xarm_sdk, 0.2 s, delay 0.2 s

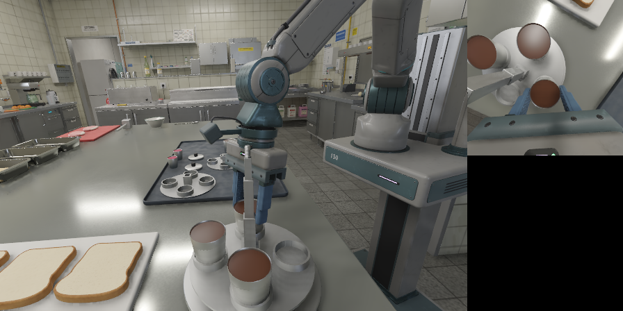R 595 185 937, 14 5 -99, 29 -96 0, 57. Camera 728 522 1170, -29 -90 -33, -95 32 -5
arm.set_servo_cartesian([594.5, 185.3, 937.3, -179.8, -8.4, 16.7])
arm.set_gripper_position(437)

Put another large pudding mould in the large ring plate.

arm.set_servo_cartesian([594.6, 185.5, 937.1, -179.8, -8.4, 16.8])
arm.set_gripper_position(576)
